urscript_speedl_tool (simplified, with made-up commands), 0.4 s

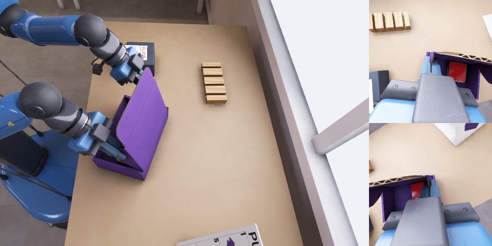R -117 590 222, 61 77 -19, -30 1 -96, 6. L -57 591 437, 62 77 -16, -24 0 -97, 6. Base. Camera 769, 7 88 47, 100 -8 0

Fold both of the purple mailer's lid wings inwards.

right: speedl(in_tool([-0.070, -0.001, -0.004, -0.04, 0.59, 0.12]), a=5)
right: rq_move(255)
left: speedl(in_tool([-0.070, -0.002, -0.003, 0.02, 0.59, -0.14]), a=5)
left: rq_move(255)
set_base([0.000, 0.000, 0.000])
